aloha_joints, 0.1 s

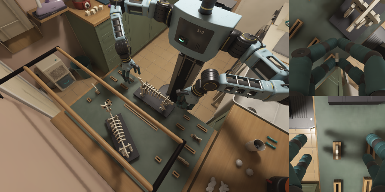R joints 103 70 -120 122 -85 62 -132, 391 -216 950, 0 26 -96, 100 0 0, 87, tips 19 -52 131, 19 51 131, -19 51 131, -19 -51 131. L joints 96 63 -93 128 -92 76 -73, 415 163 1040, 17 -19 -97, -74 -67 0, 0, tips 19 7 131, 19 -6 131, -19 -8 131, -19 9 131. Torso joints 751. Base. Camera 778 194 1661, -39 -30 -87, -63 78 1
[1.669, 1.099, -1.624, 2.232, -1.597, 1.324, -1.267, 0.00, 0.019, 0.007, 0.131, 0.019, -0.006, 0.131, -0.019, -0.008, 0.131, -0.019, 0.009, 0.131, 1.806, 1.220, -2.087, 2.134, -1.477, 1.074, -2.309, 0.78, 0.019, -0.052, 0.131, 0.019, 0.051, 0.131, -0.019, 0.051, 0.131, -0.019, -0.051, 0.131, 0.751, 0.000, 0.000, 0.000]

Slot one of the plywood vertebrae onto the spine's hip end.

[1.734, 1.009, -1.628, 2.214, -1.603, 1.374, -0.961, 0.00, 0.019, 0.004, 0.130, 0.019, -0.001, 0.129, -0.019, -0.004, 0.129, -0.019, 0.005, 0.129, 1.808, 1.218, -2.091, 2.133, -1.479, 1.071, -2.308, 0.78, 0.019, -0.051, 0.131, 0.019, 0.051, 0.131, -0.019, 0.051, 0.132, -0.019, -0.051, 0.132, 0.752, 0.000, 0.000, 0.000]
